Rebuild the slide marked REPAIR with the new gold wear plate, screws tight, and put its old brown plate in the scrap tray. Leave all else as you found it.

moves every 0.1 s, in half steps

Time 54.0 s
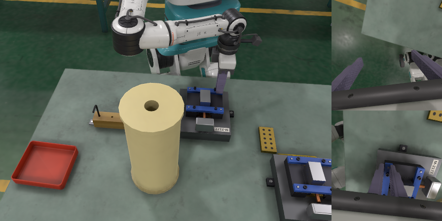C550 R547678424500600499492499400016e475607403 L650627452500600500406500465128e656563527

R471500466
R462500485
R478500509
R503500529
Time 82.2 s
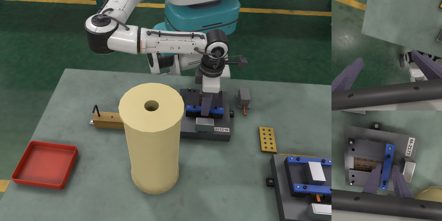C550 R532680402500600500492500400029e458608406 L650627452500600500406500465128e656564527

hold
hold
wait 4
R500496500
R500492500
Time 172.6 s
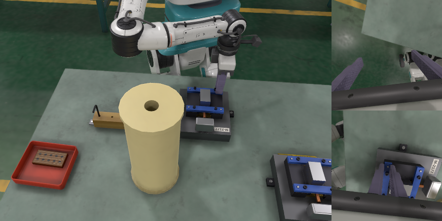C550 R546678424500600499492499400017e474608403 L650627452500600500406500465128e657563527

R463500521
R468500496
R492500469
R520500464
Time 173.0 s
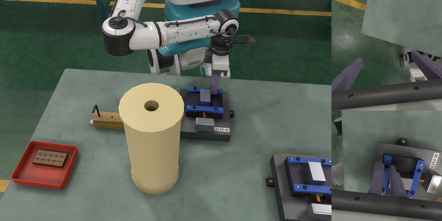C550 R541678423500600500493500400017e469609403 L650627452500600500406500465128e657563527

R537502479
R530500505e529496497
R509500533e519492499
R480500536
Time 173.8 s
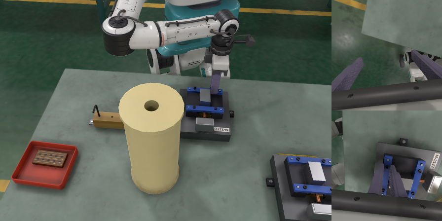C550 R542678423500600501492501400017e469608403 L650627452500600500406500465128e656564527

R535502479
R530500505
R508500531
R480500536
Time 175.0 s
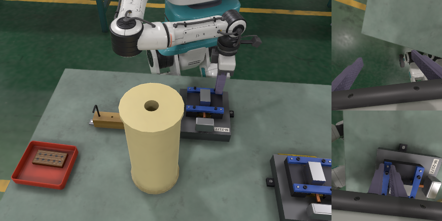C550 R546678424500600500492500400017e474608403 L650627452500600500407500465128e657563527

R463500521
R469500493
R485502469
R517500463
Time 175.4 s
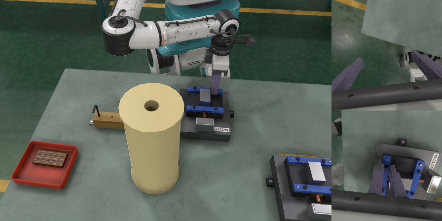C550 R542678423501600500493500400017e469608403 L650627452500600500406500465128e656563527

R535502479
R535500505
R527500530
R489504537
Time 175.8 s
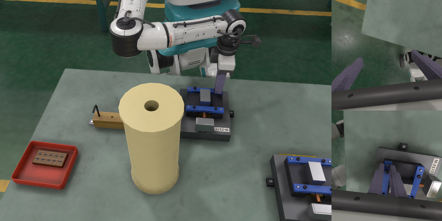C550 R545678424499600500492500400017e474608403 L650627452500600500407500465128e656564527

R467502520
R467502494
R482502471
R502500480
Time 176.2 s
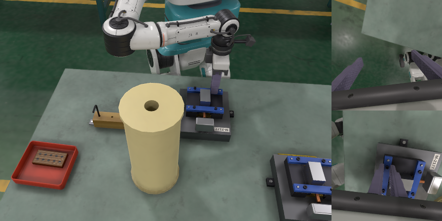C550 R542678423500600500493500400017e469609403 L650627452500600500406500465128e656563527

R514500503e516494498
R516500507
hold
hold
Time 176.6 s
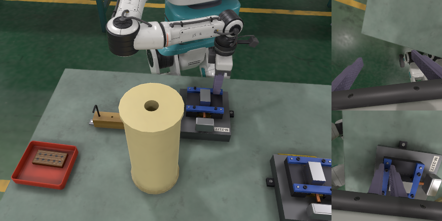C550 R544678423500600500492500400015e472608403 L650627452500600500406500465128e656563527

hold
R501484502
R497468503
R484466502
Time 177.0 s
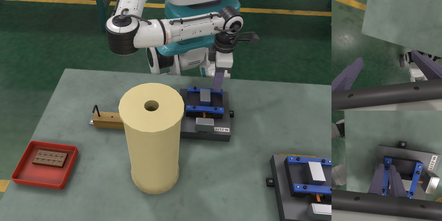C550 R544676424500600500492500400015e471606403 L650627452500600500406500465128e656563527

R463474504
R433486506
R414496507
R429508505
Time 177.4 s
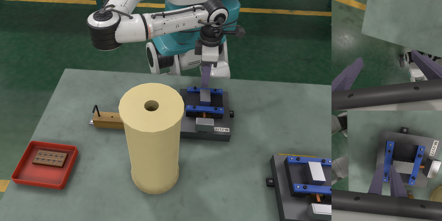C550 R530671425500600500492500400015e457605406 L650627452500600500406500465128e656564527

R456518503
R478528500
R495534498
R499526498
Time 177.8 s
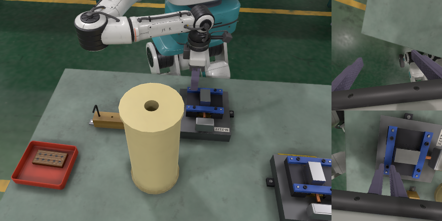C550 R524677425500600500492500400015e451608408 L650627452500600500407500465128e656564527

R503512497
R513504484e511492495
R519500477e519492494
R515500505
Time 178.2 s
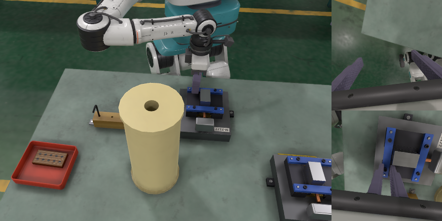C550 R526678424499600502492501400017e453608407 L650627452500600500406500465128e656564527

R502500532
R478500537
R462500522
R465500495
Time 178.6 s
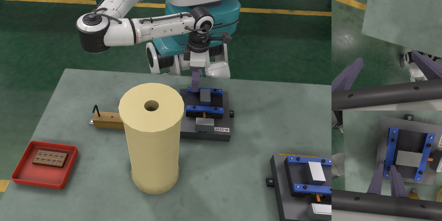C550 R524678426501600498492498400017e450608408 L650627452500600500407500465128e656564527

R489500468
R520500464
R537500480
R535500505
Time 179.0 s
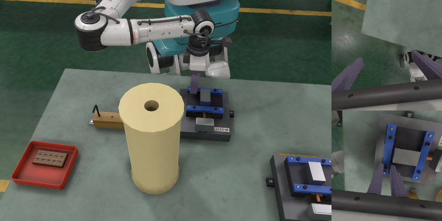C550 R525678424499600502493502400017e452608407 L649627453500600500406500465128e656564527

R508500531
R480500536
R463500521
R468500496e464494513
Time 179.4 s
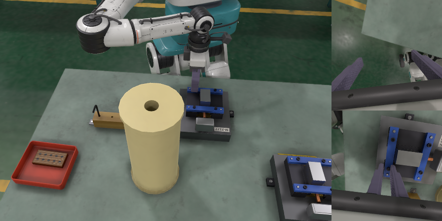C550 R524678426501600498492498400017e450609408 L650627452500600500407500465128e656564527

R489500468e485490506
R520500464
R537502480
R530500505
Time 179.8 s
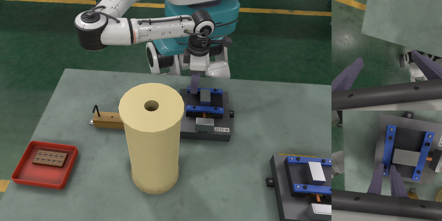C550 R524678424499600502493502400017e452608407 L649627453500600499406500465128e656564527

R505500533
R478500537
R463500521
R468500496
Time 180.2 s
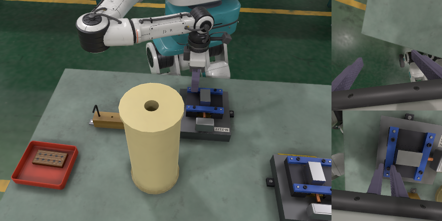C550 R524678426501600498492498400017e450608408 L650627452500600500407500465128e656564527

R489500468
R520500464
R537502480
R533500506
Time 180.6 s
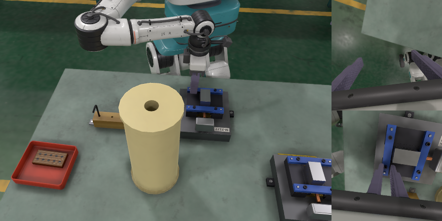C550 R525678424499600502493502400017e452608407 L649627453500600500406500465128e656564527

R507500532
R480502536
R463500521
R466500497e464494513
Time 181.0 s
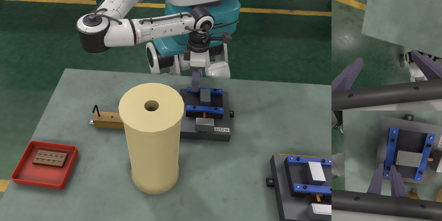C550 R524678426501600498492498400017e450609408 L650627452500600500407500464128e656564527

R487502469e487490505
R518500465e515494494
R535500479
R535500505
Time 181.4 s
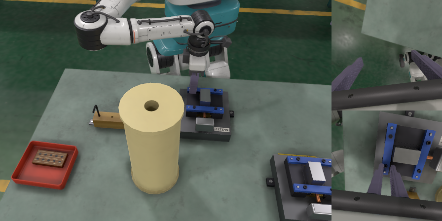C550 R523678424497600503493503400017e451607408 L649627452500600500406500465128e656564527

R521500530
R485502537
R463500521
R465500495
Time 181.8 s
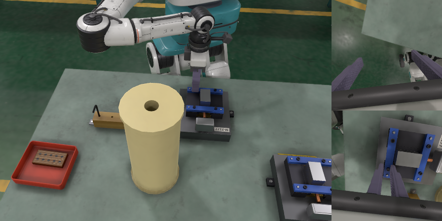C550 R525678426501600498492498400018e451608408 L650627452500600500407500464128e657564527

R484502472
R507500480
R517500504
R516500507
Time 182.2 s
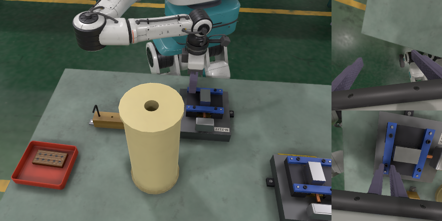C550 R523678424500600501492501400016e450608408 L650627452500600500406500465128e656564527

hold
hold
hold
R502482499
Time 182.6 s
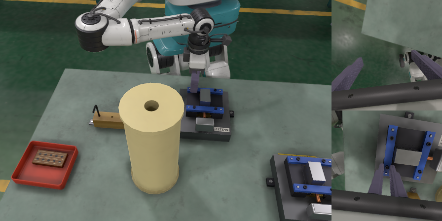C550 R524678425500600500492500400015e451608408 L650627452500600500406500465128e656564527

R497462499500504500515
R475450493500518500500
R451450486500534500500
R426462476502546499500
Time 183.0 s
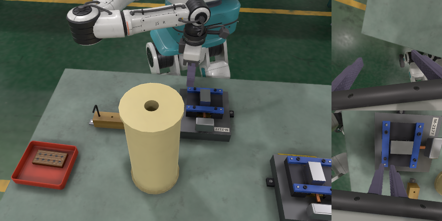C550 R519668423500600500478500402015e444604410 L650627452500600500406500465128e656564527

R405476470503554501500e398486561
R396486467503556501500
R396490467501556502500
R396494467501554502500
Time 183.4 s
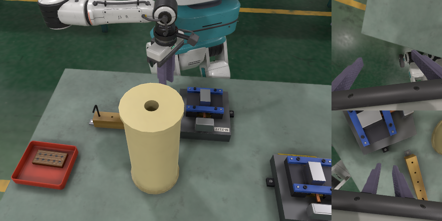C550 R497664416501600501440502420030e422602427 L650627452500600500406500465128e657563527

R395498465501554502500
R395500465502556504500
R395500465502556504500
R395502465501554502500
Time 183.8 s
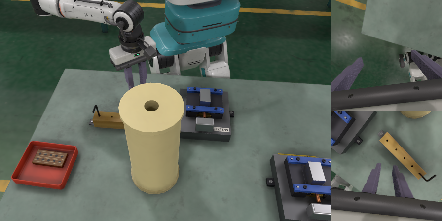C550 R473664409501600502412502453030e408604446 L650627452500600500406500465128e657564527

R396504467501554502500
R396506467502556504500
R399508466502554504500
R417514471499546503500e489506531
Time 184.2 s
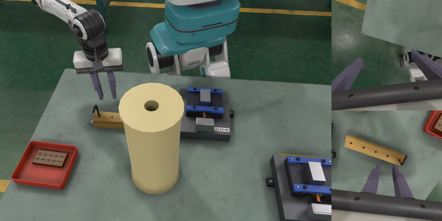C550 R453665402501600503401501488030e403604458 L650627452500600500406500465128e657563527

R438516480499534503500e491506521
R466510490499518503500e496502510
R490504496e499500503
hold
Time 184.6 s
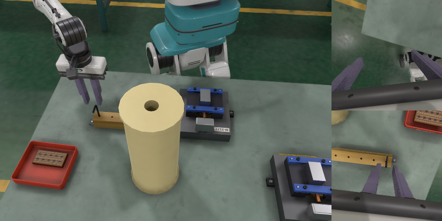C550 R441668398501600503401500510030e403605461 L650627452500600500406500465128e656564527

R502500499500500500500
hold
R501504502
R503522501
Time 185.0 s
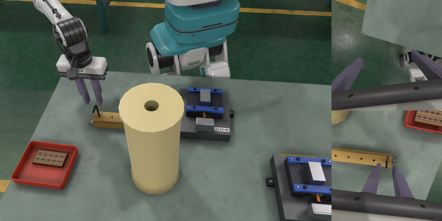C550 R441669398501600503401500510030e403605461 L650627452500600500406500465128e656564527

R503542501499500503500
R501552502
R501550502
R500536500
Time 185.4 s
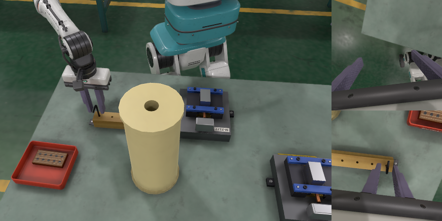C550 R442679399500600503401499510030e403605461 L650627452500600500406500465128e656564527

R500522500
R500510500
R500504500
hold
R500500500500500500470
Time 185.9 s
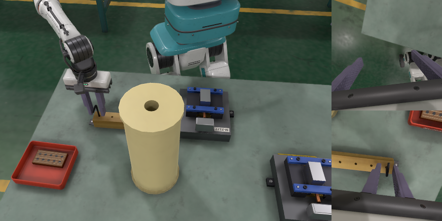C550 R442682399500600502401499510030e403605461 L650627452500600500406500465128e656564527

hold
hold
hold
hold
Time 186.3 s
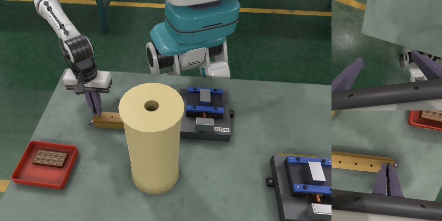C550 R442682399500600502401499510004e403605461 L650627452500600500406500465128e656564527

hold
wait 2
R500486500
R500470500
R499448498
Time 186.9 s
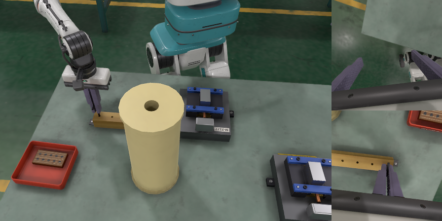C550 R442677399500600502401499510004e403604461 L650627452500600500406500465128e656564527

R499434498
R502438499
R500454500
R499474498
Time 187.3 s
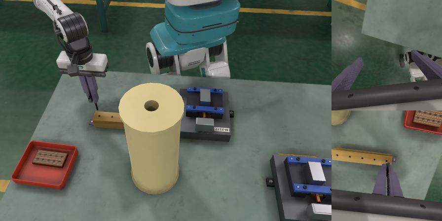C550 R442665398500600502401499510004e403604461 L650627452500600500406500465128e656564527

hold
hold
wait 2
R532494509500466500500
R566488518499430498500
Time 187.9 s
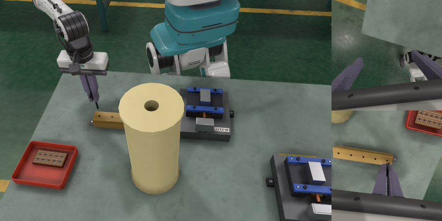C550 R444664399500600502400500500004e403604460 L650627452500600500406500465128e656564527

R586486521499410498500
R594486520501400497500
R598484518501396497500
R599486516501396497500e530494431
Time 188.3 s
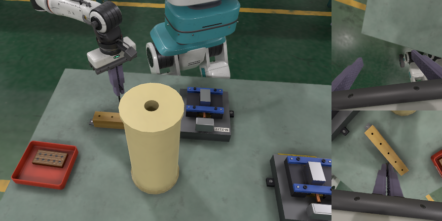C550 R465660403499600502427500432004e407604449 L650627452500600500406500465128e656564527

R600488513501396497500e539488426 Le501494502
R601488510500396496500e551488423
R600488507498396496500e559490422
R599490505499396498500e564486424
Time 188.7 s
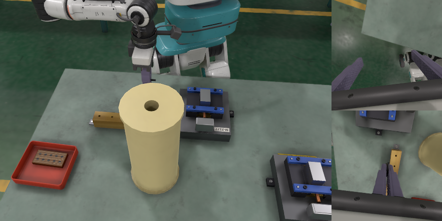C550 R487658406499600501499501400004e418602431 L650627452500600500406500465128e656563527

R602494501501396497500
R601494500501396497500
R600498496499396498500
R598502492498400496500
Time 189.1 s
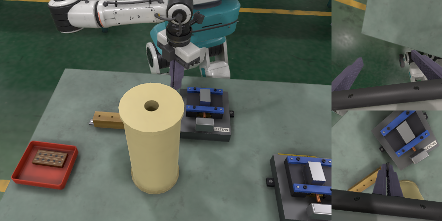C550 R510657406499600501572502431004e437600415 L650627452500600500406500465128e656563527

R583508492498414496500
R560514493499434498500
R531510496499462498500e528498489
R510504498
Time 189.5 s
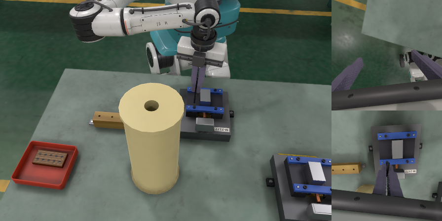C550 R524659404499600501597501474004e450601408 L650627452500600500406500465128e656563527

hold
hold
R498514501
R498528501
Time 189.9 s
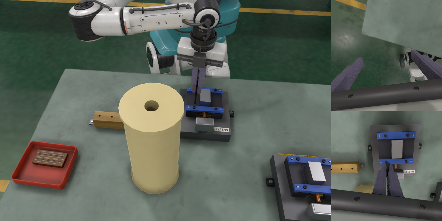C550 R524660404500600500597500475004e449601408 L650627452500600500406500465128e656563527

R498526501
R500518500500506500500
R502510499500542500500
R504508498500582500500
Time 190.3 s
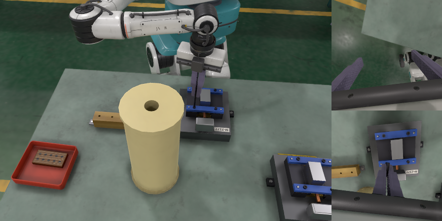C550 R524664404500600500595500469004e449603408 L650627452500600500406500465128e656563527

R505508496500598500500
R503504497500600500500e502496499
R502504495500600500500
R502504495500594500500
